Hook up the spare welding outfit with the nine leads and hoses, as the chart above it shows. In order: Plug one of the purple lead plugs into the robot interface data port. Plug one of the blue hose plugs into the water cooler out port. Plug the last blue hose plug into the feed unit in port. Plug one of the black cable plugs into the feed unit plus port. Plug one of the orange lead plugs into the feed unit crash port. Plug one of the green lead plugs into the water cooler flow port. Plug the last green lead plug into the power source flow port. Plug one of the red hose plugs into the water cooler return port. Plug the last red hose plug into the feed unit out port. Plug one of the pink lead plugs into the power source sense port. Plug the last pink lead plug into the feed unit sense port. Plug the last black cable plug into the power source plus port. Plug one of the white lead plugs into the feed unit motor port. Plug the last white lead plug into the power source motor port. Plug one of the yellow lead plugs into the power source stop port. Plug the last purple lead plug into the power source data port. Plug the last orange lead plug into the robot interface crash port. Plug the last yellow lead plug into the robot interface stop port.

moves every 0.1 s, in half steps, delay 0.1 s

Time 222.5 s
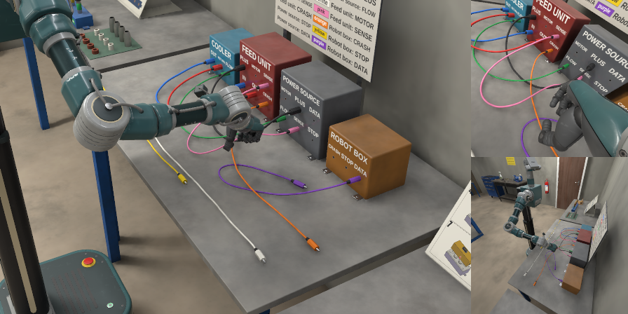C534 R499727595480597514558500582014t517526607i517567608m506544574r490540566l479539560e433665520

R402498575503522509500
R400500576503522509500
R400500576503522509500
R400500576506522508500e447558524
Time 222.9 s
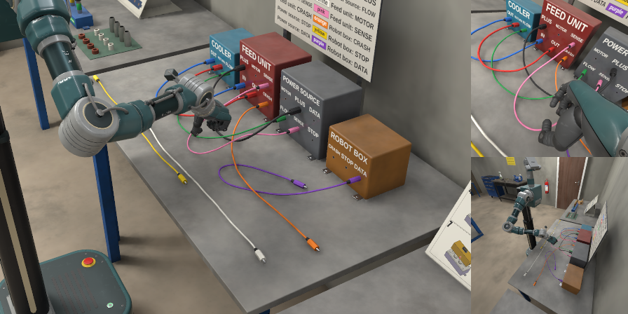C534 R478727612476595520569502572014t517526607i517567608m506544574r490540566l479539560e426667518

R400500576506522508500e435570535
R400502576504522507500
R402504575504520507500
R400508575505520506500
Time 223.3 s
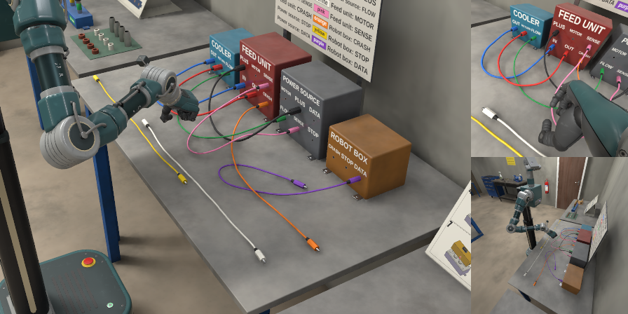C534 R457727629475593528580504560014t517526607i517567608m506544574r490540566l479539560e413681525

R403514573505518506500
R410526569503516505500
R426536559503514505500
R454542536
